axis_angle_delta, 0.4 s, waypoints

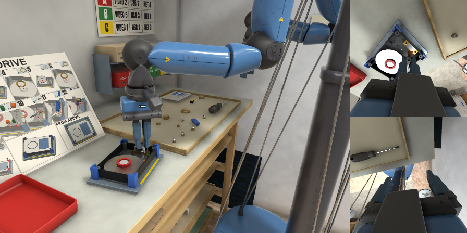R 220 -226 152, 0 0 -100, -6 -100 0, 94. L 321 437 66, 0 0 -100, -67 -74 0, 13. Base. Camera -31 899 360, 45 -82 -36, -87 -49 2

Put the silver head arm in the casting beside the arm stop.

right position: -0.1 0.0 0.0
left position: 0.0 0.0 -0.6; rotation: 0.53 -0.85 0.07 0.1; gripper: 0.7
base: 0.0 0.0 0.0
